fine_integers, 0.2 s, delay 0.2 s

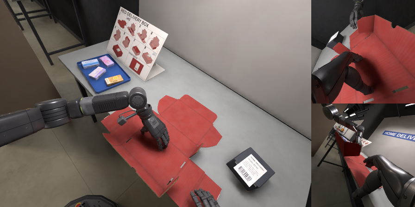R 467 -252 19, 29 56 -78, 36 69 63, 96, tips 15 -14 122, 21 106 124, 4 106 126, -13 107 122, -28 104 102. L 533 45 15, 1 -2 -100, -9 100 -2, 96, tips 16 9 122, 21 -106 124, 4 -108 125, -13 -107 122, -28 -104 102. Base. Camera 295 -118 635, 50 38 -78, 71 -70 11
46734,-25182,1855,6666,27431,9732,9600,1524,-1361,12228,2109,10555,12391,379,10614,12558,-1253,10676,12160,-2815,10441,10220,53334,4482,1532,-1481,31322,-326,9600,1574,874,12244,2109,-10597,12412,372,-10785,12500,-1255,-10688,12155,-2815,-10437,10222,0,0,0

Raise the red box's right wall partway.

46521,-22557,8952,5742,28277,8877,9578,1467,-1152,12358,2113,10562,12425,381,10631,12555,-1256,10665,12164,-2816,10434,10224,53164,4560,787,-1510,31411,-26,9600,1595,769,12263,2112,-10563,12425,385,-10680,12600,-1257,-10692,12153,-2816,-10435,10223,-4,-16,0
